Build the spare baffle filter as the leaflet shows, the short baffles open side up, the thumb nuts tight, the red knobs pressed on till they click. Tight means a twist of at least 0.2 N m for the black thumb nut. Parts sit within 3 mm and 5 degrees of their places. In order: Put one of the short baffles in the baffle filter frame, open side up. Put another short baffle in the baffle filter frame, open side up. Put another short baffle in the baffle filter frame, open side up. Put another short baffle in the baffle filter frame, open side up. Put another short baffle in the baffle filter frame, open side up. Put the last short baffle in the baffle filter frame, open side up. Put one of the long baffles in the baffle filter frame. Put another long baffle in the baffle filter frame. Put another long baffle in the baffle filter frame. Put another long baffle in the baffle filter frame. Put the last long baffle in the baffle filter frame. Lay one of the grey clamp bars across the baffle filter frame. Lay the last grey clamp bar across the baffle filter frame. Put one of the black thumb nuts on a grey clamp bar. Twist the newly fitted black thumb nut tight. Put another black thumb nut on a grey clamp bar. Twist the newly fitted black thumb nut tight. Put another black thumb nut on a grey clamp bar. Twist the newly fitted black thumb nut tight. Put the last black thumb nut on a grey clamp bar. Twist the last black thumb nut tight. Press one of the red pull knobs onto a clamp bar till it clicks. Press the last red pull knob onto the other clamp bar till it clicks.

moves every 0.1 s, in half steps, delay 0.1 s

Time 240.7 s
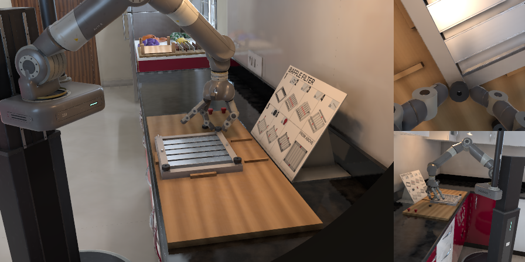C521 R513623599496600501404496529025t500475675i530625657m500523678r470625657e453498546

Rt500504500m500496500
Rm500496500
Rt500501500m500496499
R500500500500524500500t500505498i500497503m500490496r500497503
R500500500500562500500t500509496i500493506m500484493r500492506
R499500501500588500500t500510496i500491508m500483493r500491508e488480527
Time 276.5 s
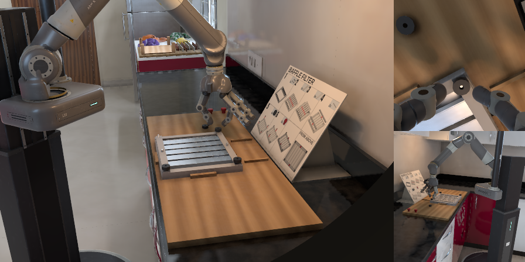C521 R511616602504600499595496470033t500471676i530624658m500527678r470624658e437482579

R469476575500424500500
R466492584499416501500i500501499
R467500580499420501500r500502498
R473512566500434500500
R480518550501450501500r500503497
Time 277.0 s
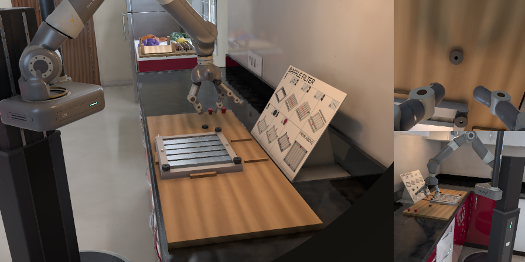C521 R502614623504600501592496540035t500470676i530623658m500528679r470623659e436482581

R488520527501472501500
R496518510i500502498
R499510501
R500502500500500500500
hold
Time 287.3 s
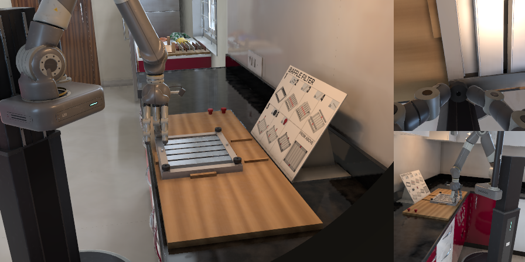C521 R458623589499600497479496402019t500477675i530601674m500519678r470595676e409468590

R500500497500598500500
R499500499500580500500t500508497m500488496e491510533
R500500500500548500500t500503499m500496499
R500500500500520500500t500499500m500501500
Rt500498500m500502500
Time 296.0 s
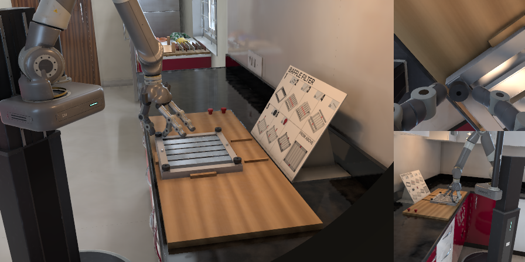C521 R458624590504600499596496471031t500472676i530625657m500526678r470624657e413466576

R499500499500394500500
R500500500500394500500
R500500500500392500500
R501500499500392500500
R501500499500394500500
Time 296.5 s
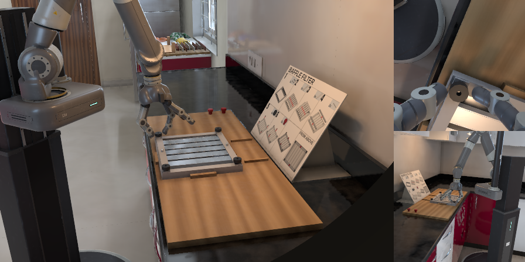C521 R458623590503600502573496568031t500472676i530625657m500526678r470624657e417466566

R500500500500394500500
R499500499499394501500
R499500499499392501500
R500500500501392501500
R500502500501394501500e517508471
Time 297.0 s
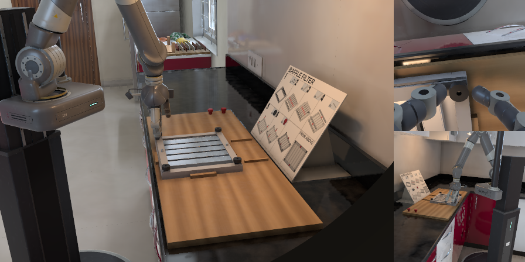C521 R458623589499600503478497597031t500472676i530625657m500526678r470624657e421468556

R501500499500394500500
R501500501500394500500
R500500500500406500500
R499500499500424500500t500504500m500495500
R499500501500454500500t500505500m500494500
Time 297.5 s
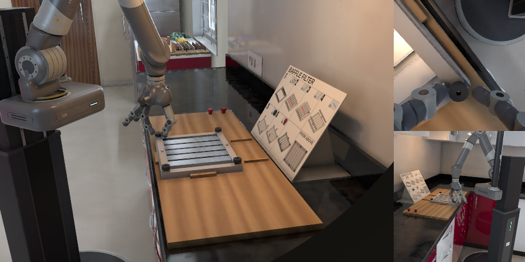C521 R458623589497600502407496537031t500472676i530625657m500526678r470624657e425471549

R500500500500482500500t500505500
Rt500502500m500494500
R500500500t500499500m500494500
Rt500502499m500497499
Rt500507498i500496504m500491496r500496503
R500500500500506500500t500512496i500493506m500485493r500493506
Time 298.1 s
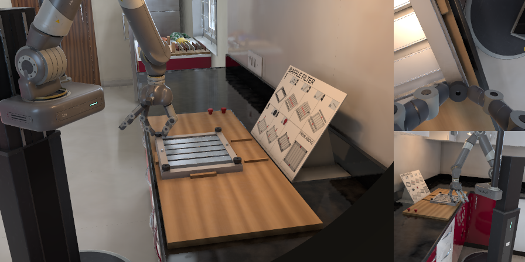C521 R458623589496600501403496523021t500475676i530625657m500520679r470624657e425471548

R500500500500536500500t500513496i500493506m500483493r500492506
R500500500500570500500i500492506r500492506
R500498500500594500500i500492506r500492506
R500498500500604500500i500492506m500483493r500492505
R500498500500608500500i500492505r500492505
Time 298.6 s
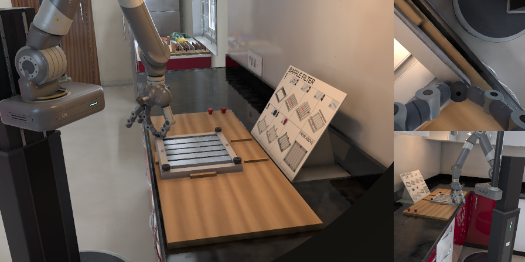C521 R458624589497600503431496573018t500477676i530614666m500519678r470613666e423469554

R500498500500608500500i500492505r500492505
R500498500500608500500i500492505r500492505
R500498500500608500500i500492505r500492505
R500498500500608500500r500491504
R500498500500608500500
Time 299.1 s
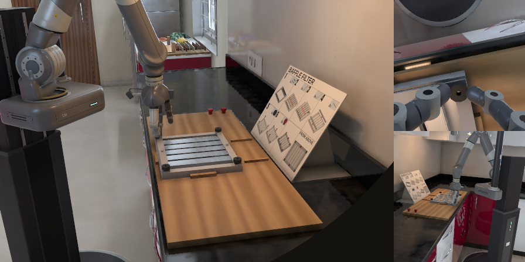C521 R458624590501600503528496596018t500477676i530602674m500519678r470601674e418467563

R500498500500608500500
R499498499500608500500
R499498499500608500500
R500498500500608500500
R500498500500608500500
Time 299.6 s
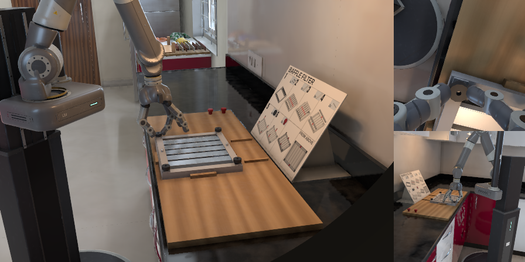C521 R458624589503600501594497534018t500477676i530600675m500519678r470595675e415466570

R499498499500608500500
R499498499499608499500e485502544
R500498500499608499500
R500498500500608500500
R499498499500608500500
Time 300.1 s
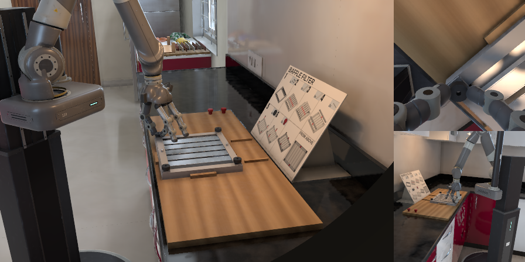C521 R458624589503600498576496435018t500477676i530600675m500519678r470595675e412466581

R500498500500608500500
R499498501500608500500
R499498501500608500500
R500498500500606500500
R500498500500594500500
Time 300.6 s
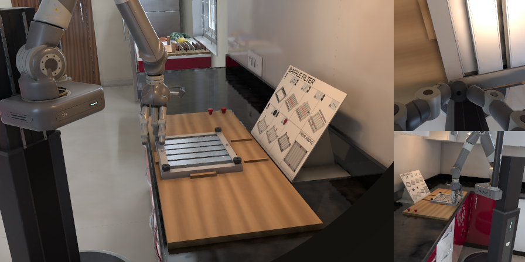C521 R458624589499600497482497402018t500477676i530600675m500519678r470595675e410468590

R499498501500576500500t500509497m500487495r500499501
R499498501500546500500t500503499m500495499r500500501
R500498500499518499500t500499500m500501500r500500499
Rt500498500m500502500r500500499
Rt500496500m500503499
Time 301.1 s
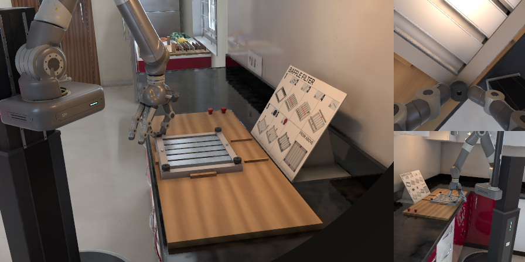C521 R458624589498600498430497429022t500476676i530600675m500521679r470595676e408470595

Rt500495500m500503500r500501500
Ri500512492m500504500r500515493
Rt500498500i500518488r500517491
R500500500500494500500i500519487r500520488
R499500499500464500500i500514489r500516488
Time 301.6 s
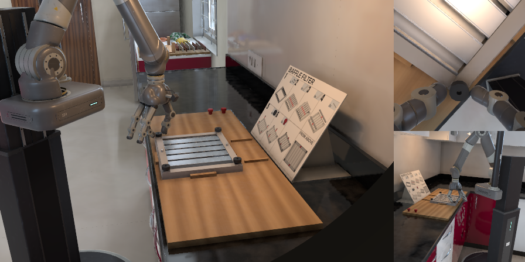C521 R458623589498600497430497428030t500472676i530608669m500525678r470606670e408470595

R499500499500430500500i500509493
R500500500500406500500r500508494
R500500500499396501500i500503497r500504497
R499500499499392501500r500502498
R500498500500392500500i500501499
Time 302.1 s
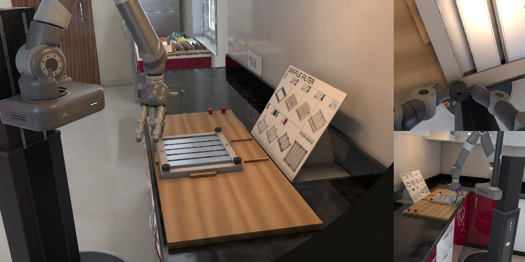C521 R458624589500600496491496400031t500472676i530624657m500526678r470625657e410468589

R500498500501394501500i500503497
R500500500501392501500i500503497r500503497
R500500500500392500500i500504496r500503497
R500500500500394500500r500503497
R499500499500392500500i500505496r500503497
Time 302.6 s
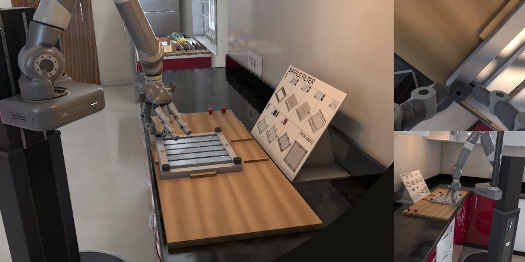C521 R458624589503600498587496451031t500472676i530620661m500526678r470619662e413466578

R499500499500392500500r500503497
R499500499500392500500i500504496r500503497
R500500500501394501500i500501499
R501500499500394503500r500505496
R501500499500392500500r500506495
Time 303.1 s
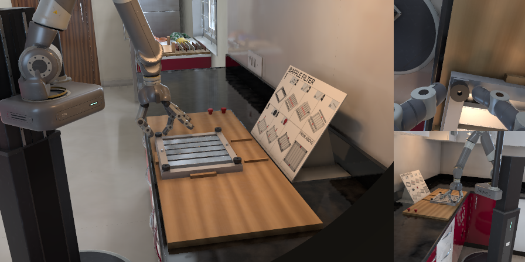C521 R458624589503600502586496551031t500472676i530625657m500526678r470615665e417466568

R500500500500392500500e511504469
R499500499500392500500r500505496
R500500500500392500500r500505496
R500500500500392500500r500505496
R500500500499392501500r500504496
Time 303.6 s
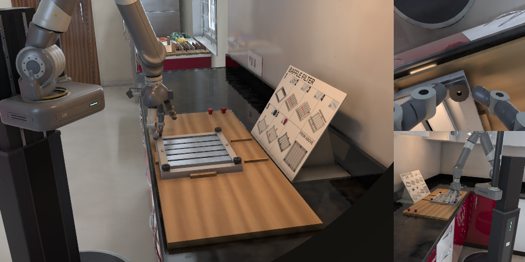C521 R458624589501600503499497600031t500472676i530625657m500526678r470621660e420468558

R500500500499392501500
R500500500501394501500r500503497
R500500500501396501500r500503497
R500500500500406500500
R500500500500424500500t500505500m500495500
